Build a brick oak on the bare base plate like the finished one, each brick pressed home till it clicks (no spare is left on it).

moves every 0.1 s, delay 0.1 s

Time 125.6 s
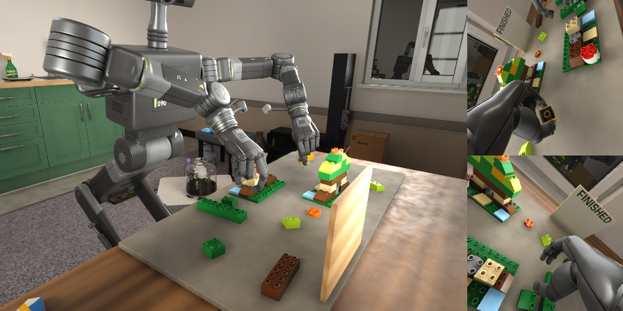C518 R508573423500600500578500437040t515519624i524575625m506575625r490540566l479539559e430498391 L557577483527596500502500600015t515474624i515433625m506455563r490458556l478458551e550507582

L496500500500500481500
L496502500500500481500
L497501499499501480500
L496504500500500480500
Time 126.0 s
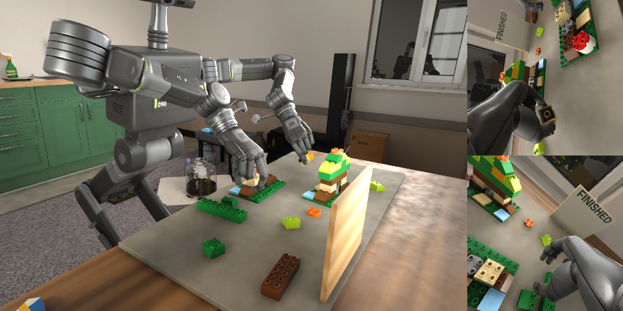C518 R508573423500600500578500437040t515519624i524575625m506575625r490540566l479539559e430498391 L556577483551586499502500600015t515474624i515433625m506455563r490458556l478458551e551511580

L496505500500500480500
L496506500500500480500
L496508500499500480500
L497509500499500480500
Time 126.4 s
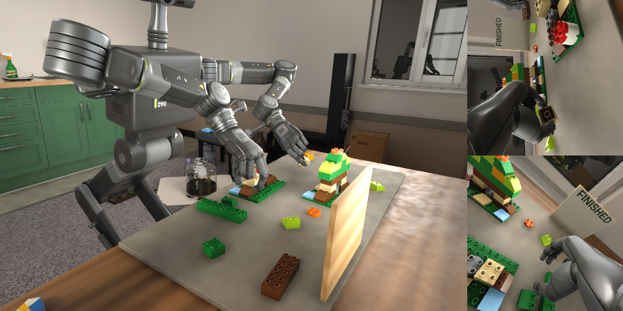C518 R508573423500600500578500437040t515519624i524575625m506575625r490540566l479539559e430498391 L556580483572569499502500600015t515474624i515433625m506455563r490458556l478458551e552518575

L497510500500500481500
L497510500500500482500
L498508500500500488500e500512487
L499505500t501487497i502513497r500499500e500504495
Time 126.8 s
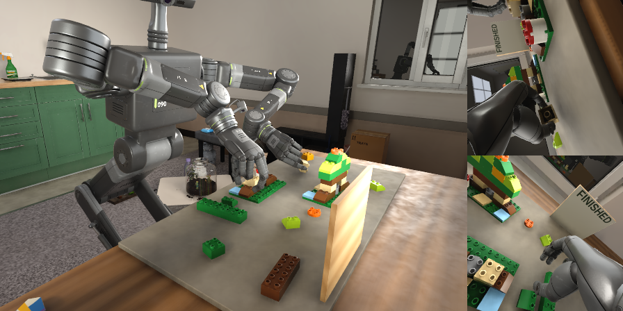C518 R508573423500600500578500437040t515519624i524575625m506575625r490540566l479539559e430498391 L556583483586551498502500600015t515474624i515433625m506455563r490458556l478458551e552525569

Lt500495499i501505499e500500498
L499502501t500501500i500499500r500501500
Lt500501500i500499500r500501500
Lt500502500i500498500
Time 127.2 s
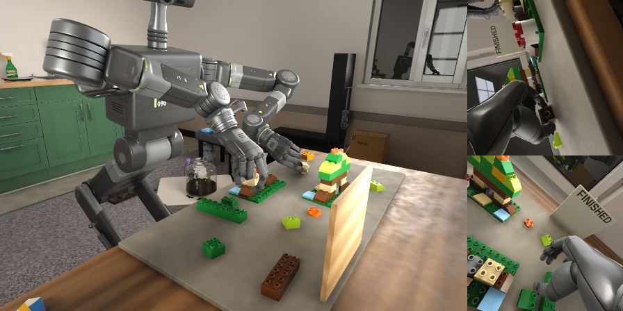C518 R508573423500600500578500437040t515519624i524575625m506575625r490540566l479539559e430498391 L556584483587550498502500600017t515475624i515431626m506455563r490458556l478458551e552525569

Lt500502500i500498500
Lt500506500i500495500m500500502r500500501l500501501
Lt500506500i500494500m500501506r500501502l500502504
Lm500502507r500501506l500501503
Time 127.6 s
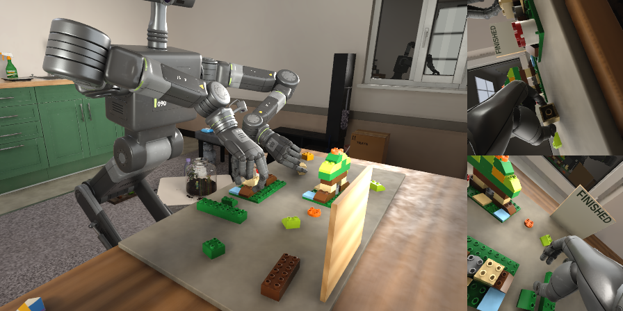C518 R508573423500600500578500437040t515519624i524575625m506575625r490540566l479539559e430498391 L556584483586550498502500600024t515480624i515426626m506456565r490459557l478459553e552525569

Lm500501507r500501504l501501505
Lm500500505r500500503
Lm500499504r500500502l501501504
Lr500500502
